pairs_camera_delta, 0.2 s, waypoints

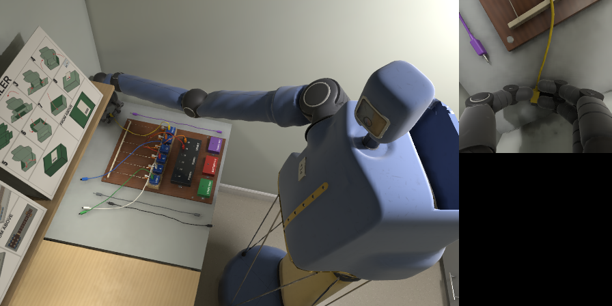R -612 -189 1906, -8 55 83, -65 61 -46, 6, tips 0 -15 158, 15 13 159, -15 14 158. Base. Camera 1557, 12 -54 -83

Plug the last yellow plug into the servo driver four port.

position x=+1 y=+1 z=+2 rotation rx=+0.0 ry=+0.2 rz=-0.1 grip=-6 thumb thumb_x=+0 thumb_y=+3 thumb_z=-1 index index_x=+0 index_y=-2 index_z=-1 middle middle_x=+0 middle_y=-2 middle_z=+0 | base forward=+0 left=+0 turn_left=+0.0
